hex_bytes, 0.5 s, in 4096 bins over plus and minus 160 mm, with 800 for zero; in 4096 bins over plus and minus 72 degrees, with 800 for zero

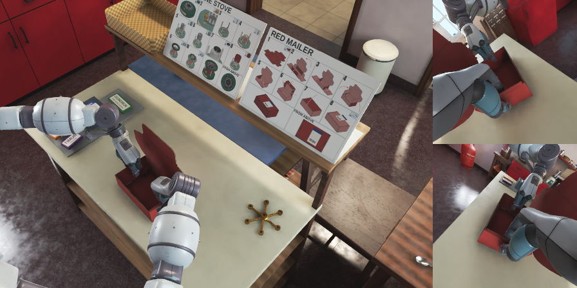R -194 1244 771, -1 100 1, -63 -1 78, 0, tips 22 47 152, 25 70 153, 9 56 79. L -339 1258 933, 2 100 1, -71 1 70, 3, tips 22 -43 152, 25 -76 152, 9 -57 76. Base. Camera 1302, 0 76 65, 100 0 0

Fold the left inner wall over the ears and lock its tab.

800800800800800800FFF8008008008008008008008008007FC8057AD7F97FF804FFF80080080080380F7FD800800800800800800
